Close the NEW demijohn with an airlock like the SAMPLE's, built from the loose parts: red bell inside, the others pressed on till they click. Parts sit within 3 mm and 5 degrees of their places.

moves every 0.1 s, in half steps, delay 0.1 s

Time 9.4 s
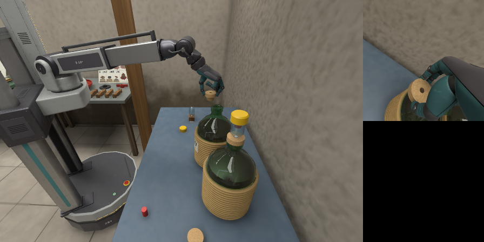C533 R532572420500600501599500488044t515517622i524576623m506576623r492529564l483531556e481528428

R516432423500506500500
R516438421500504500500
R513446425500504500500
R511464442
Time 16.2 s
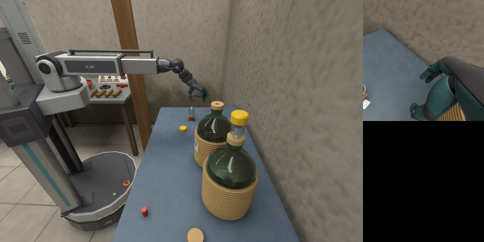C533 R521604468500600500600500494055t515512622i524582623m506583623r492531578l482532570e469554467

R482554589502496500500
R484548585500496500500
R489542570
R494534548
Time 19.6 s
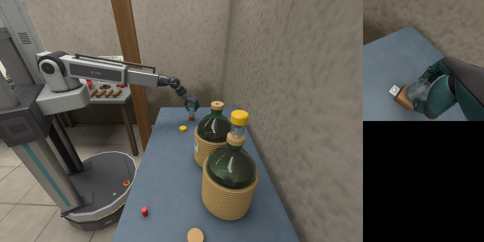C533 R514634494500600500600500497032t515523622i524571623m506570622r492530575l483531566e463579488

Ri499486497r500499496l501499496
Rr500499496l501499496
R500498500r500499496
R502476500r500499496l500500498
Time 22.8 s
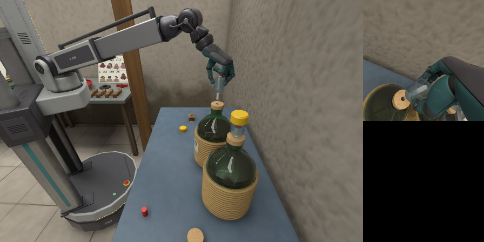C533 R535552397500600500595501469032t516523622i525571623m506569623r492529564l483531557e486508411

hold
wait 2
R502500504
hold
R502500504
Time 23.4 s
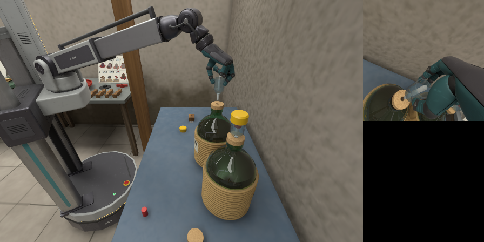C533 R535552397500600500595500468032t516523622i525571623m506569623r492529564l483531557e486508411

hold
hold
R500510502498500498500t503528490i497485497m500489496
R498522500t504532487i497482496m499487495
R498526502t504533487m499486495
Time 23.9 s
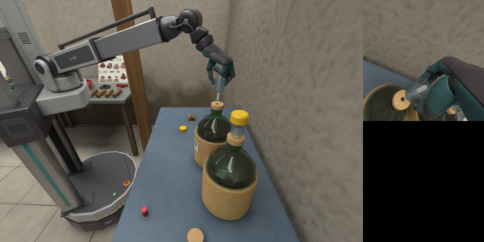C533 R535553398500600499595499468032t516523622i524571623m507569623r492529564l483531557e485509412

R500524502i497481495
R502526502i497480495
R502526502
R500526502
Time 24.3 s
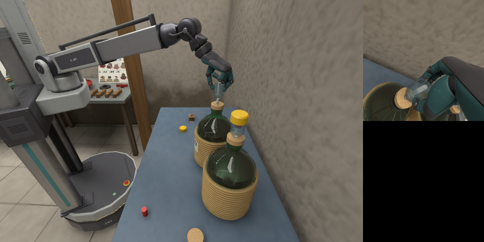C533 R535559397501600499595499468032t516523622i523571623m506569623r492529564l483531557e485514412

R500528502
R502528502
R502526502
R502526502500500500500
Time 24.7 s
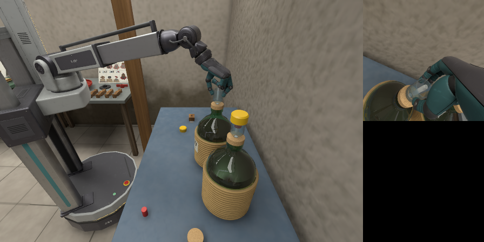C533 R535564397501600499595499468031t516524622i523571623m506569623r492529564l483531557e485519412

Rt503532487i498481495m500485494
R502522502
hold
R502520502
R502506502
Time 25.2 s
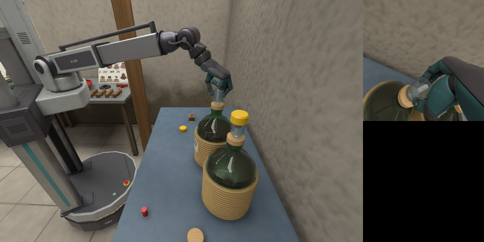C533 R535564397502600499595498468031t516524621i523571623m506569622r492529564l483531557e485520412

R502494502
R502492502
hold
hold
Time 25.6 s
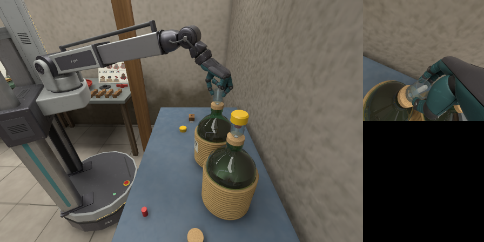C533 R535564397501600499595499468031t516524622i523571623m506569622r492529564l483531557e485519412

R502498502
R502500502t502525491i499486497m500489496
Rt500509498i500495499m500496499r500500499
Rt500499500i500501500m500501500r500500501
Rr499500500
Ri499501500m500501500r500500499
Rt500500499i500501500m500501500r500500499
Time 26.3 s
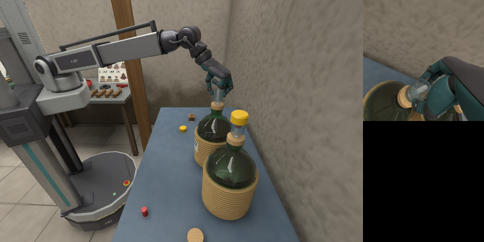C533 R535564397501600499595499468036t516521622i523573623m505571623r492529565l483531557e485519412

Rt500498500i500503500m500503500
Rt500495500i500505500m500506500r500500503l500500502
Rt500497500i500504500r499501505l499500505
Rt499499500i500501500m501503500r499501505l499501510
R500496502l499501506
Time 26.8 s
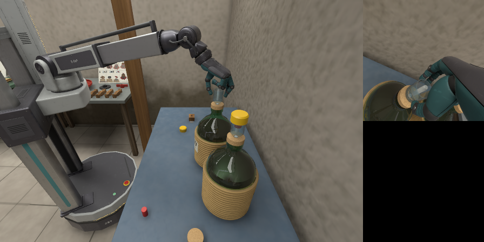C533 R535564397501600499595499468045t516517622i523577623m505576623r492529569l483531560e485519412

R500474502r500501503
R500452502t500501500r500501503l500501502
R498452498l500501503
R492464490t500501500i500499500m500499500r499501505l500501506
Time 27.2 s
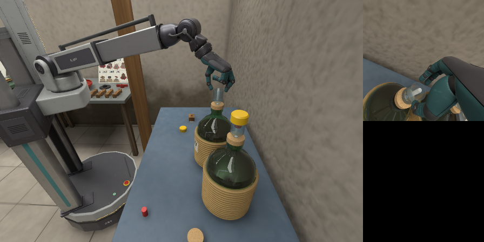C533 R535557397501600499595499468044t515518622i523577623m506577623r492530573l482532565e485514412

R473480467500502500500t500504500i500498500m500498500
R455494444500504500500t500501500i500499500m500499500
R443508429500504500500t500503500i500499500m500499500
R436520421500506500500t501508499i500496500m500496499r500499496l501499498
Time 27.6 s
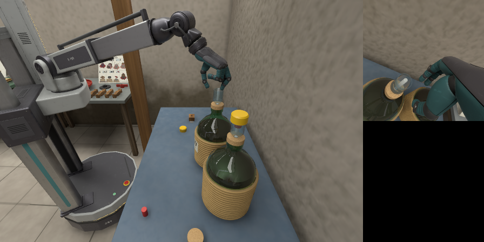C533 R528554388501600499594498467040t515520622i523575623m506575623r491531578l481532570e479510406

R433536423500506502500t500501500i500499500m500499500r500500499l501500500
R435548429500506502500t500504499i500497500m500497500r500500498l501500499
R439562435500508500500t499496501i500501500m500501501r500500501l500501502
R442572445500508500500t500498500r500500501
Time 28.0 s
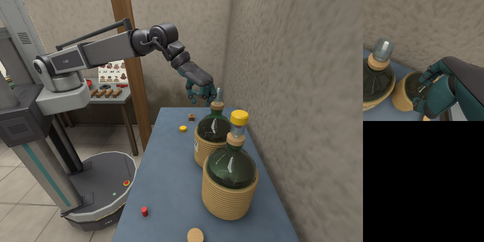C533 R513562371501600500593499462033t515524621i523573623m506573623r491531577l482532569e466516393

R446580453498508502500t500497501i500501500
R448586458498508502500t500499500m500499500l501500501
R450588462500510502500i500499500m500499500
R450588466500510502500t500501500
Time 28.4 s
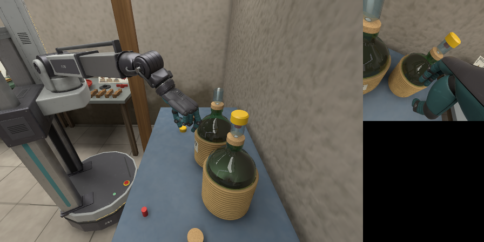C533 R501580361501600499590499457037t515521622i523574623m506573623r491531578l481532570e455531385

R448588464500508500500t500504499m500498499r500500499l501500500
R448586462500508500500t500501500m500500499
R446584459500508502500m500501500
R446584457498508502500m500501500
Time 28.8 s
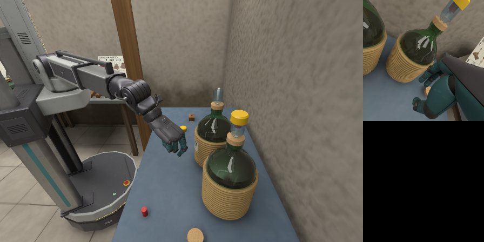C533 R489600352501600500587500451034t515523621i523573623m506572622r491531578l482532570e445548379

R444580455498508500500
R440578451500508500500
R440574449500508502500
R440572447500508502500
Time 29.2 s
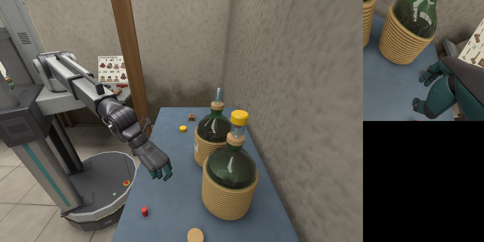C533 R477617341501600500584500446035t515523622i523573623m506573622r491531578l482532570e435563372

R440570447
R442566447498504500500
R454554458498504500500
R469540473500504502500
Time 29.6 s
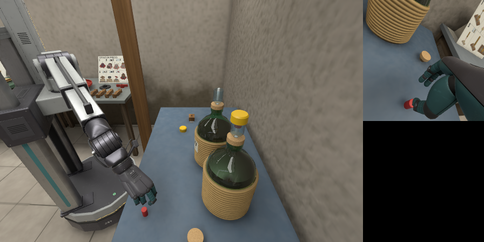C533 R464633330501600500582500443035t515523622i523573623m506573622r491531578l482532570e425576362

R487522487
hold
R500498502
hold
hold
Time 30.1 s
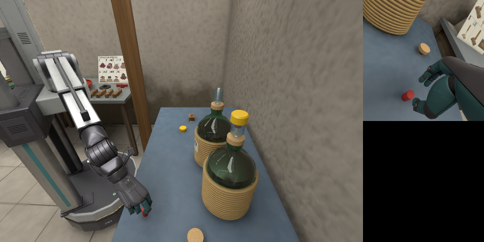C533 R461637327500600500581500441035t515523622i523573623m506573622r491531578l482532570e422581359

hold
R502498500
hold
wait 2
R500518506t500503500i500497500m500498500
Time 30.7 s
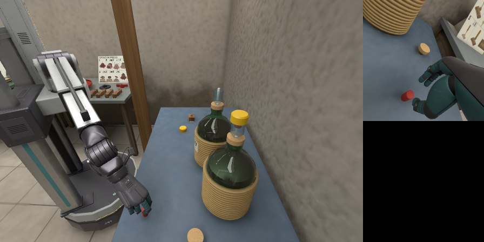C533 R461637327500600500581500441035t515523622i523573623m506573622r491531578l482532570e422581359

R499538512t500502500i500499500m500500501
R500544510t500507499i500497500m500498500r500499498l501500499
R502538506t500501500r500500499l500501501
R502522504i501500500m500499500r500501500
